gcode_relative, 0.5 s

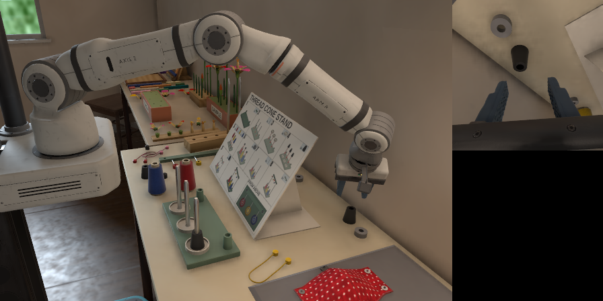R 726 -268 108, 21 38 -90, -86 51 1, 50. Base. Camera 156 -894 576, 31 86 -41, 94 -34 1

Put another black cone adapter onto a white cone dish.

G91 G1 X16.2 Y10.3 Z-17.5
